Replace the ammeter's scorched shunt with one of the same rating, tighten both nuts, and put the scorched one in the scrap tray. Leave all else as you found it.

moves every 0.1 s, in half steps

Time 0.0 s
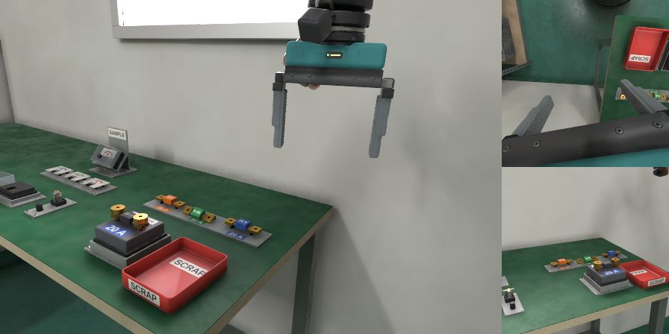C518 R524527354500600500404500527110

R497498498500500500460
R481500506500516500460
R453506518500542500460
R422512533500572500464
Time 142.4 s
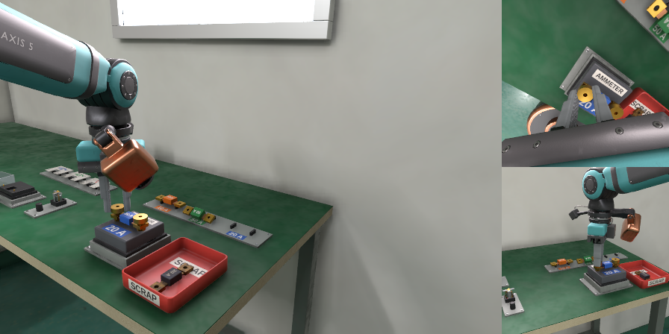C518 R438571395500600500596500528023

hold
hold
R500498497500500500511
hold
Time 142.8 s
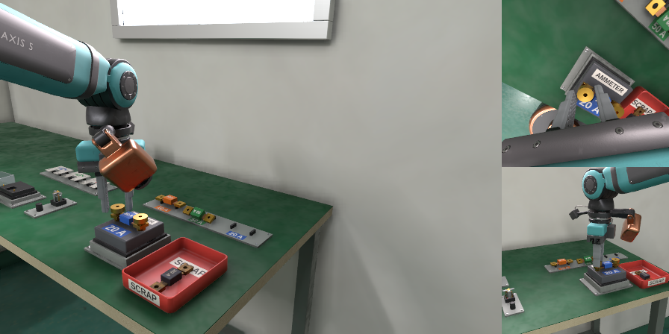C518 R438571395500600500597500525031

hold
hold
R500496500500492500500
R500496500500454500500
R500498500500410500500
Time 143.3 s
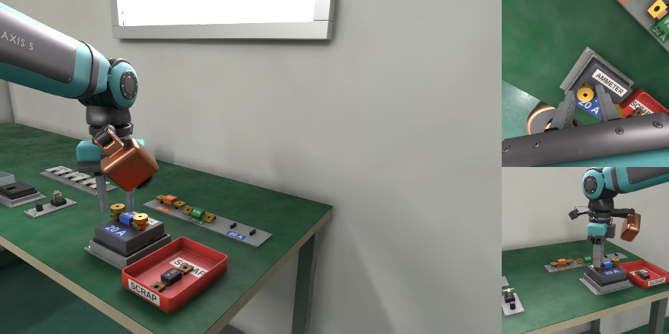C518 R438570395500600500594500533034

R500498497500380500500
R500498497500370500500
R500496497500368500500
R500498497500368500500
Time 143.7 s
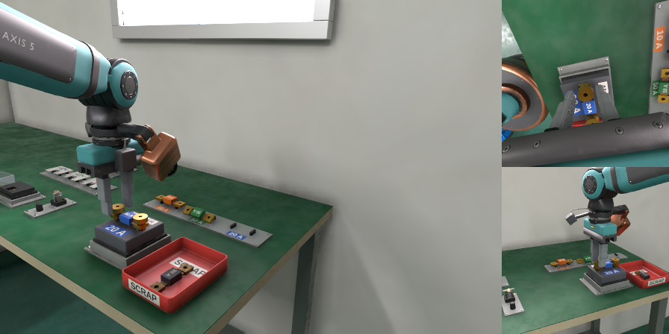C518 R438570395500600499543501590034

R500498497500368500500
R498498499502368501500
R500496500502368501500
R501496498502368501500
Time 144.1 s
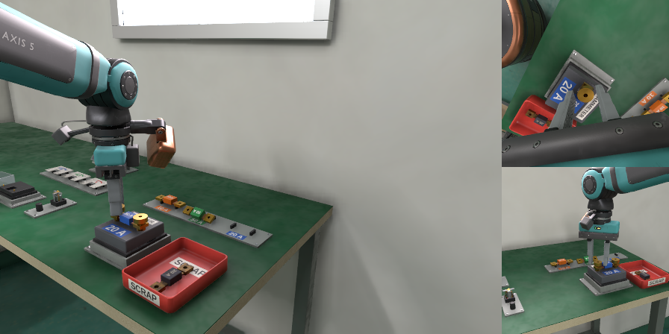C518 R438570395500600499472501596034

R501498498501368498500
R500498497501368498500
R498498499500368500500
R500498497499368502500
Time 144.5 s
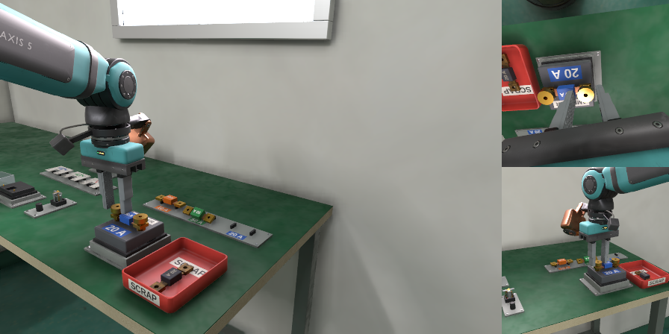C518 R438570395501600500406501533034

R501498498499368502500
R501498498502368501500
R498496499502370501500
R498496499500370500500
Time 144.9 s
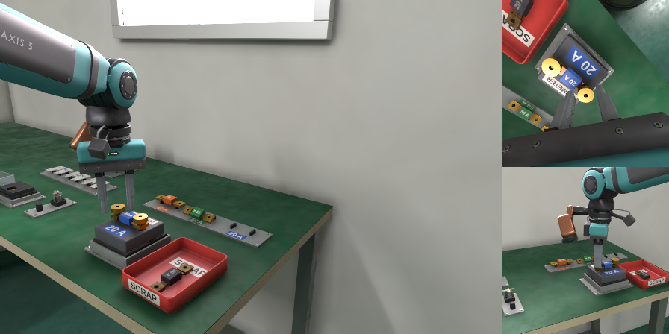C518 R438570395500600500412500453034

R498498499500368500500
R501498498500368500500
R500498497500368500500
R500498497500368500500
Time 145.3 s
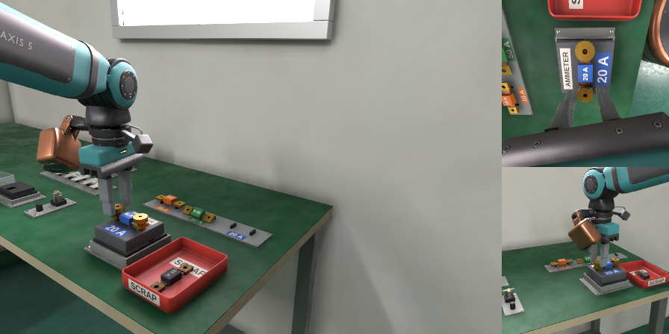C518 R438570395500600501476501403034

R498498499498368499500
R500498500498368499500
R498498499498368499500
R500498497500376500500
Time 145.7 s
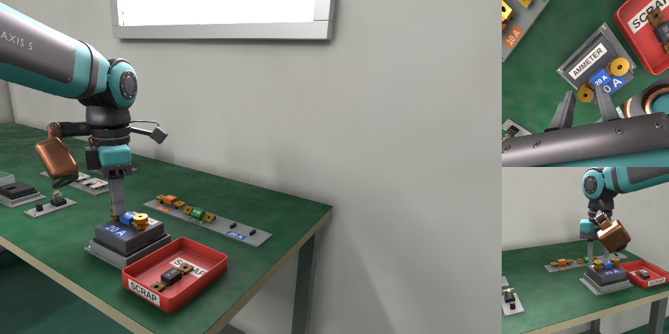C518 R438570395500600500556500417034

R500496497500408500500
R501496498500446500500
hold
R498498499500494500500
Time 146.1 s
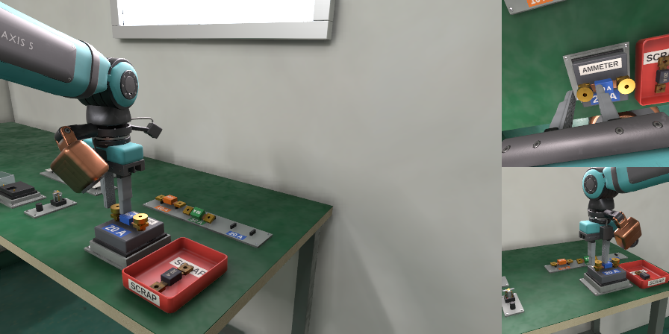C518 R438570395500600500586500448034

hold
R500498497500500500466
hold
hold
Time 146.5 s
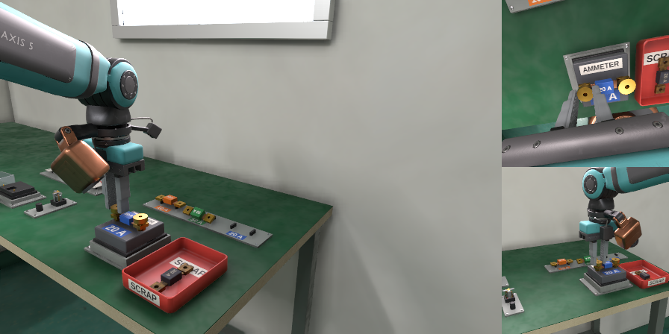C518 R438570395500600500586500449023

hold
R500498500500508500500
R500498500500546500500
R500498500500590500500
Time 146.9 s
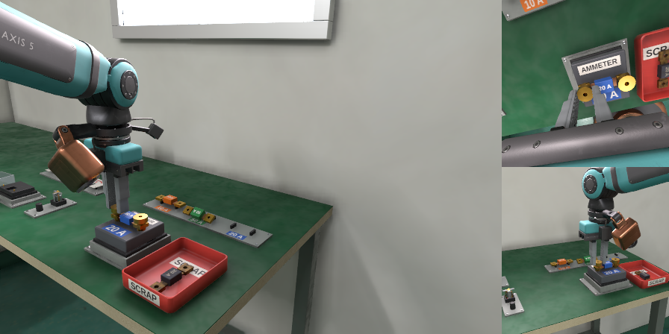C518 R438570395500600500577500436023

R500498497500622500500
R500498497500630500500
R500498497500632500500
R500498497500632500500
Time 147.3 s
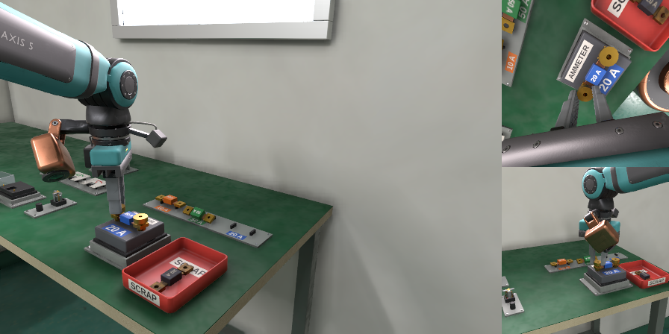C518 R438570395500600500516500401023

R500498497500632500500
R500498497500632500500
R500498497500632500500
R500498497500632500500
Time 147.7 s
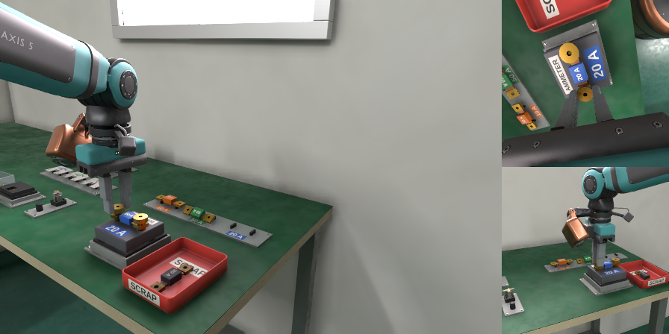C518 R438570395500600500430500429023

R500498497500632500500
R500498497500632500500
R500498497500632500500
R500498497500632500500
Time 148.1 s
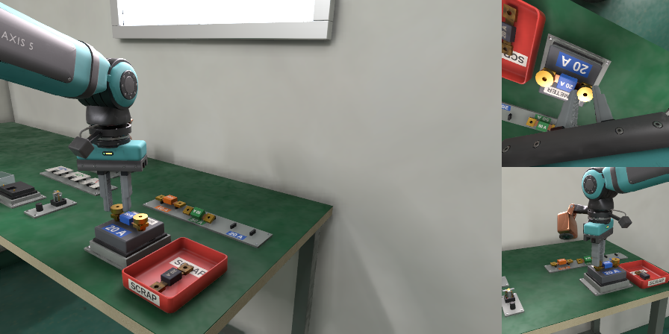C518 R438570395500600500400500494023

R500498497500632500500
R500498497500632500500
R500498497500632500500
R500498497500632500500
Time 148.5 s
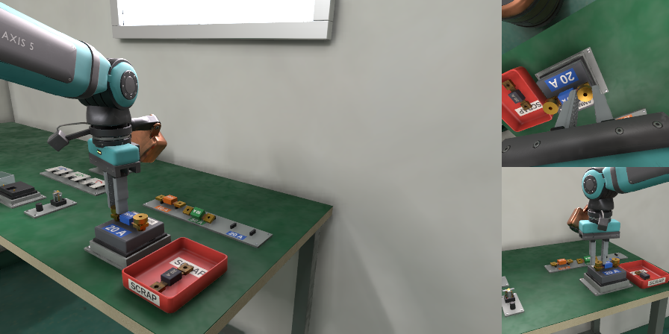C518 R438570395500600500436500577023

R500498497500632500500
R500498497500632500500
R500498497500630500500
R498498499500630500500
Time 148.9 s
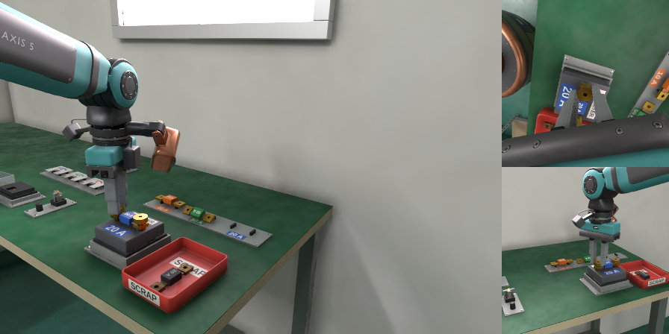C518 R438570395500600500504500600023

R498498499500632500500
R498498499500632500500
R498498499500632500500
R498498499500626500500
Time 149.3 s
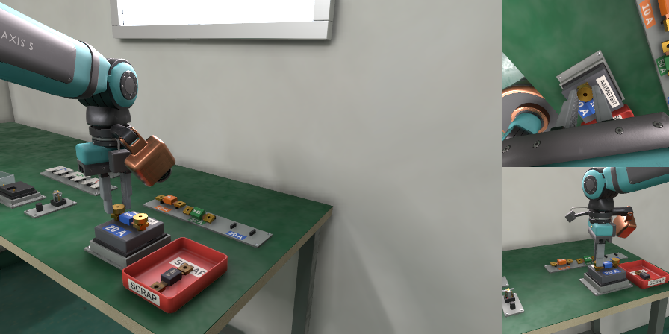C518 R438570395500600500583500556023

R498498499500592500500
R498498499500554500500
R498498499500522500500
hold
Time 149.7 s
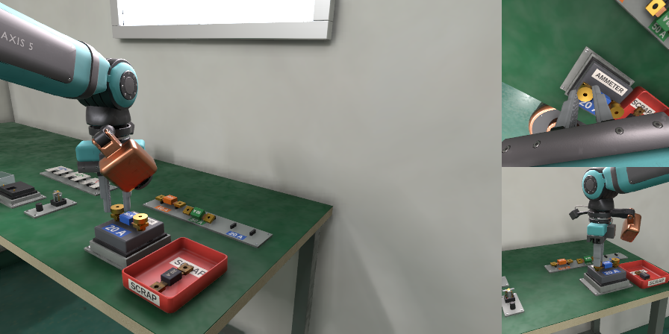C518 R438571395500600500597500525023

hold
hold
R500498497500500500511
hold
hold
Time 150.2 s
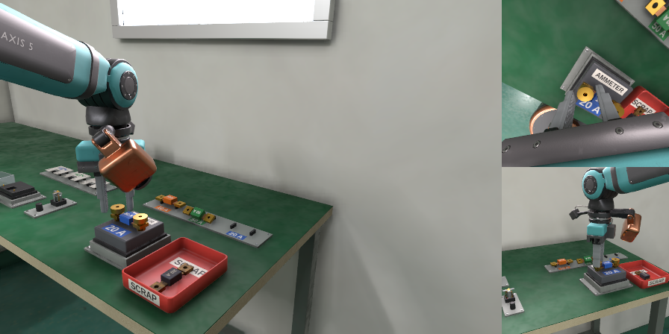C518 R438571395500600500597500525034

hold
R500496500500474500500
R500496500500430500500
R500498500500392500500
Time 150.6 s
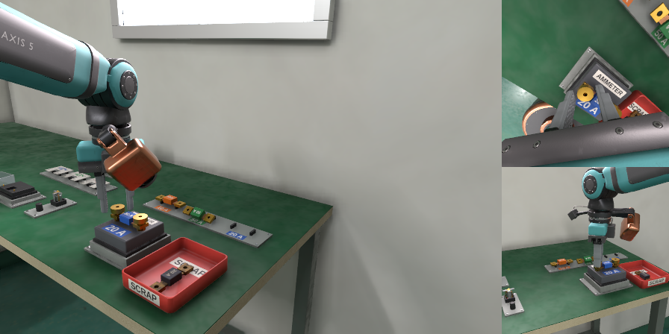C518 R438570395500600500591500540034

R500498497500372500500
R500498497500368500500
R500498497500368500500
R500498497500368500500
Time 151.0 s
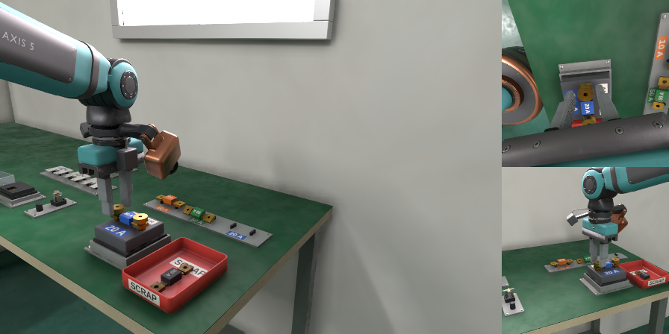C518 R438570395500600499533501594034

R500498497500368500500
R500496497502368501500
R500496500502368501500
R500496500502368501500
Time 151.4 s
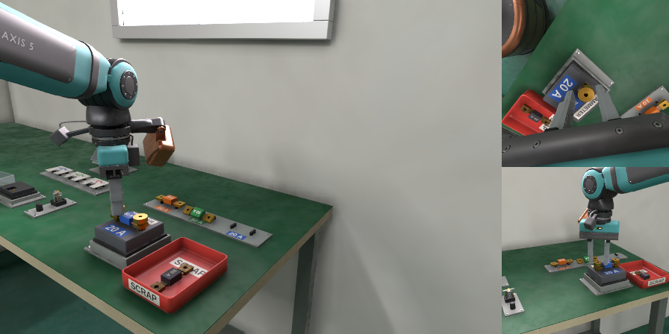C518 R438570395500600499452501588034

R500498500500368500500
R500498497500370500500
R500498497502370501500
R500498497502368501500
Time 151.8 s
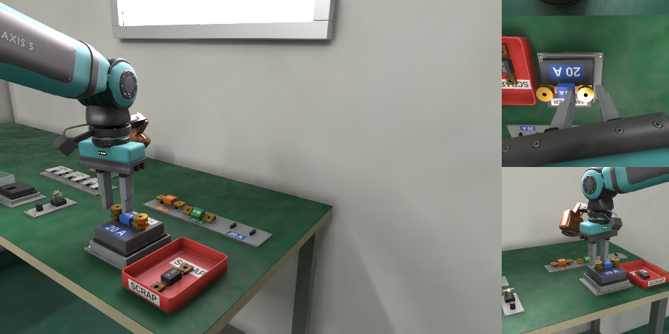C518 R438570395500600499406501534034

R501498498502368501500
R500498500500368500500
R498498499500368500500
R498498499500368500500
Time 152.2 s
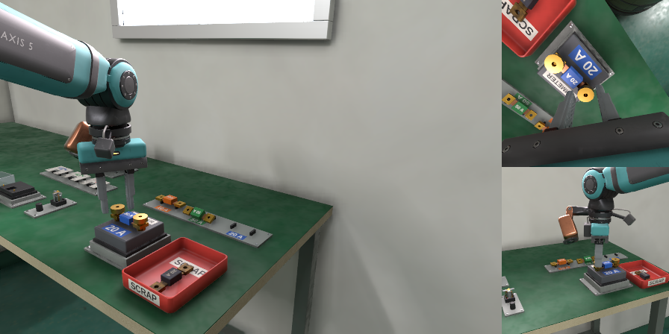C518 R438570395500600500412500453034

R500496497500368500500
R501496498500370500500
R500498497500368500500
R500498497500368500500
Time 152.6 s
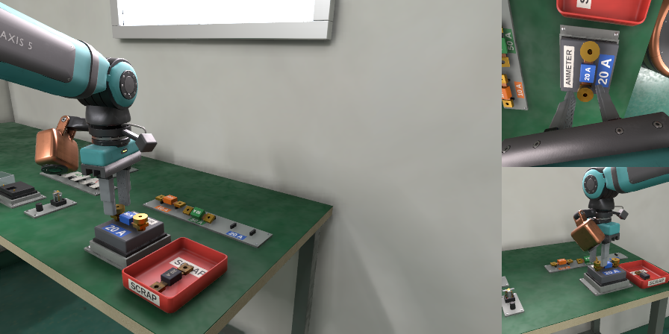C518 R438570395500600501476501403034

R500498497500368500500
R500498500498368499500
R500498500498368499500
R498498499498390499500
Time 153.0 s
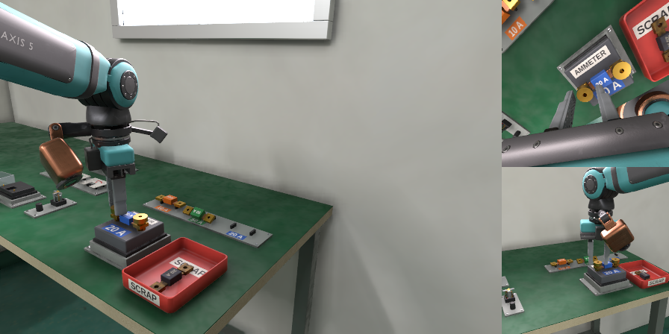C518 R438570395500600500565500424034

R500496497500428500500
R500496497500464500500
hold
hold
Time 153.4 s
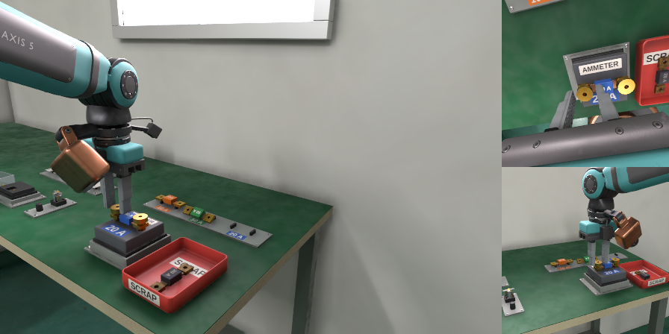C518 R438570395500600500586500450034

hold
R498498499500502500466
hold
hold
hold
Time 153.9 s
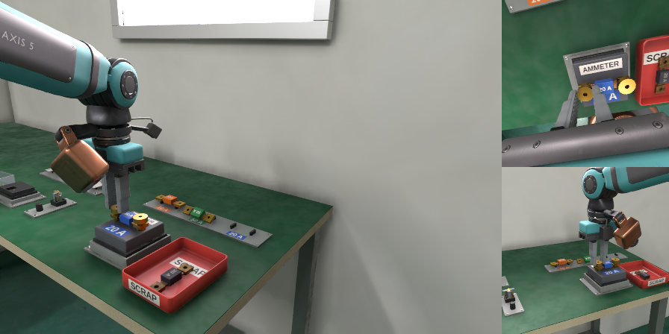C518 R438570395500600500586500449023

R501498498500524500500
R501498498500568500500
R501498498500608500500
R500498497500628500500
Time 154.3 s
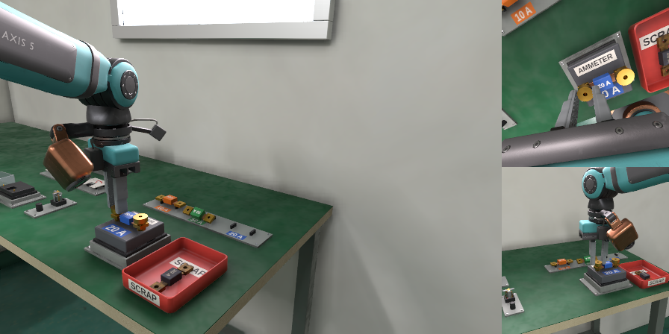C518 R438570395500600500563500423023

R500498497500632500500
R500498497500632500500
R500498497500632500500
R500498497500632500500
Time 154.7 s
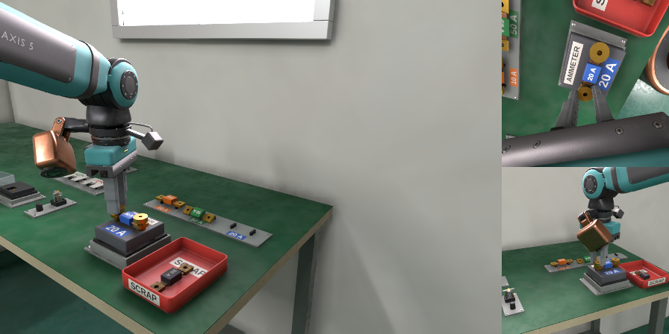C518 R438570395500600500495500400023

R500498497500632500500
R500498497500632500500
R500498497500632500500
R500498497500632500500
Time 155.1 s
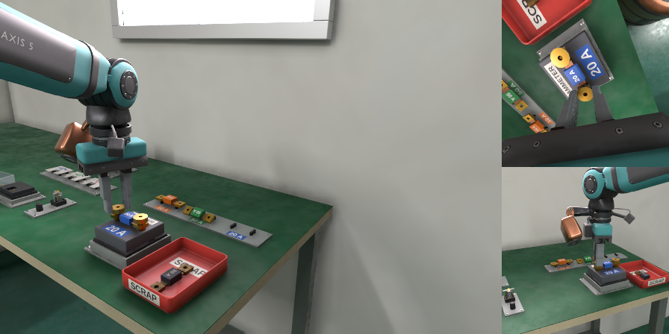C518 R438570395500600500423500437023

R500498497500632500500
R500498497500630500500
R500498497500630500500
R500498497500632500500
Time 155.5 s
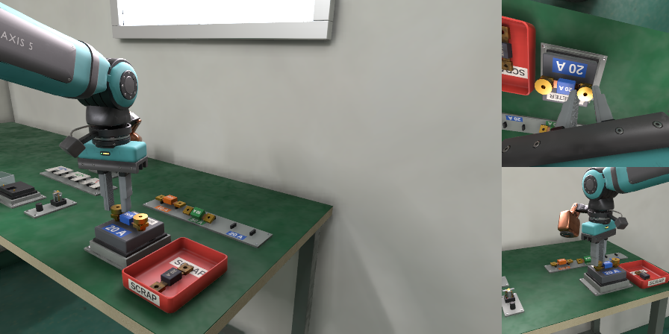C518 R438570395500600500403500525023

R500498497500632500500
R500498497500632500500
R500498497500632500500
R500498497500632500500
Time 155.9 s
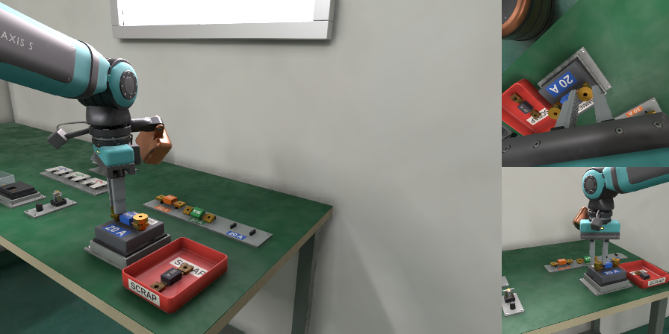C518 R438570395500600500453500588023

R500498497500632500500
R500498497500632500500
R498498499500632500500
R498498499500632500500
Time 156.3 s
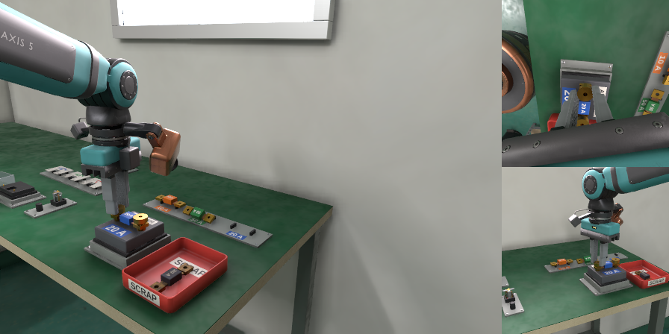C518 R438570395500600500535500594023

R498498499500632500500
R498498499500632500500
R498498499500610500500
R498498499500572500500
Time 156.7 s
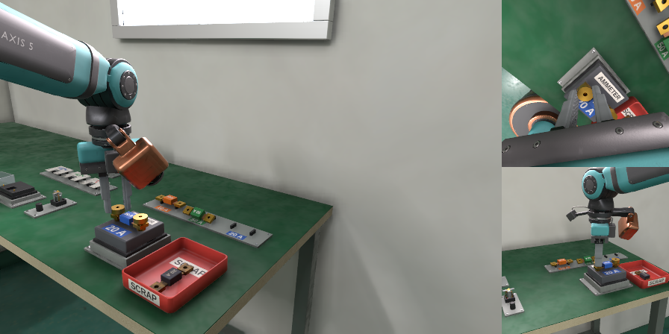C518 R438570395500600500592500540023

R498498499500536500500
hold
hold
hold
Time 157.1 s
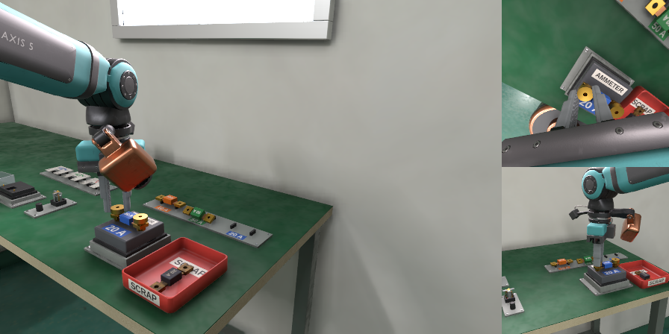C518 R438570395500600500597500525023

R500498497500500500511
hold
hold
hold
R500498500500492500500
